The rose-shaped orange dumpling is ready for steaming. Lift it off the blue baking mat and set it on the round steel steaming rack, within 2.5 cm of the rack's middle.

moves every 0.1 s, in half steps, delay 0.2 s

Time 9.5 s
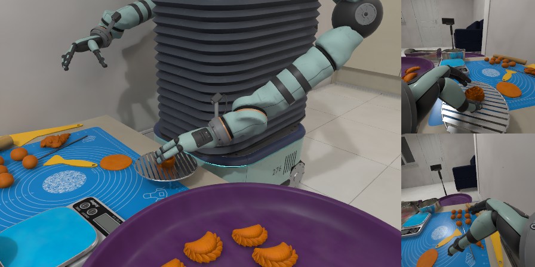C525 R422554472526559424407495464081t513490603i518589604m503590605e477505565 L485589410436568537561514578053t512493605i518429606m503427605e577514416

L533422481
L525436484
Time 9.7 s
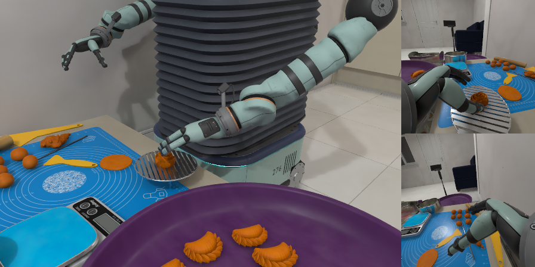C525 R422554472526559424407495464081t513490603i518589604m503590605e477505565 L489581408436568537561514578057t512495605i518426605m503425605e583510416

L517456490
L508478494
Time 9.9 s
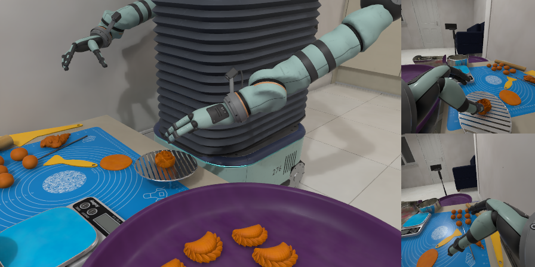C525 R423554472526559424407495464081t513490603i518589604m503590605e477505565 L492573406437568537561514578058t512496604i518426605m503425605e590506417

hold
L499498498
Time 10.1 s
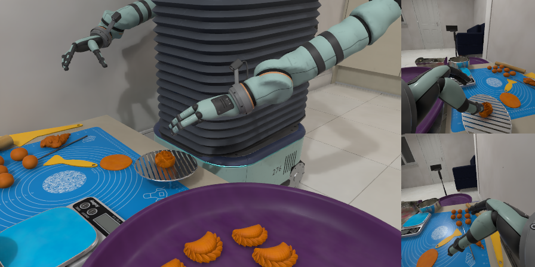C525 R422554472526559424407495464081t513490603i518589604m503590605e477505565 L494569405436568537561514578058t512496604i518426605m503425605e594503417

hold
hold
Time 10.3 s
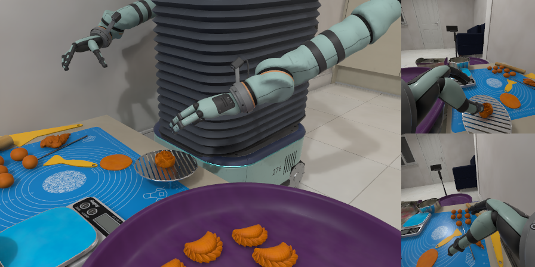C525 R422554472526559424407495464081t513490603i518589604m503590605e477505565 L494569405436567537561514578058t512496604i518426605m503425605e594502417

L500502500
hold
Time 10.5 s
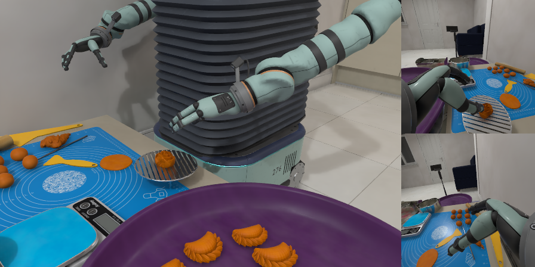C525 R422554472526559424407495464081t513490603i518589604m503590605e477505565 L494568405436567537561514578058t512496604i518426605m503425605e594502417

hold
hold
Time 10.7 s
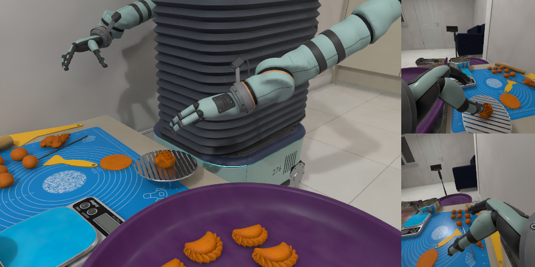C525 R422554472526559424407495464081t513490603i518589604m503590605e477505565 L494569405436567537561515578058t512496604i518426605m503425605e594502417

hold
hold
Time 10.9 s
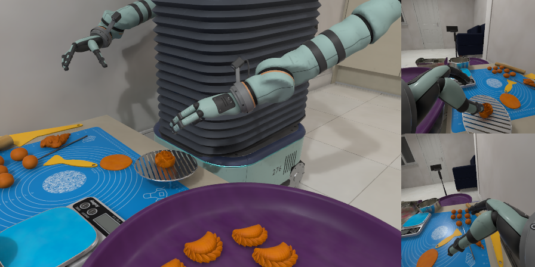C525 R423554472526559424407495464081t513490603i518589604m503590605e477505565 L494569405436567537561515578058t512496604i518426605m503425605e594502417

hold
hold
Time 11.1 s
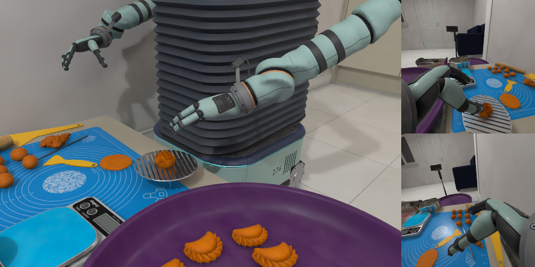C525 R423554472526559424407495464081t513490603i518589604m503590605e477505565 L494569405436567537561515578058t512496604i518426605m503425605e594502417

done
